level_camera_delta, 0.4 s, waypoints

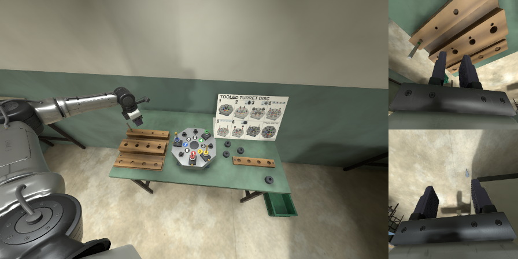R 419 365 -212, 0 100 0, 100 0 -3, 61. L -321 565 476, 1 100 0, 64 0 -77, 26. Base. Head 40 54. Camera 766, 0 80 59, 100 0 0

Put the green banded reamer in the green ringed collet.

R500500500 L393549544500500501500 B500500500 E500500
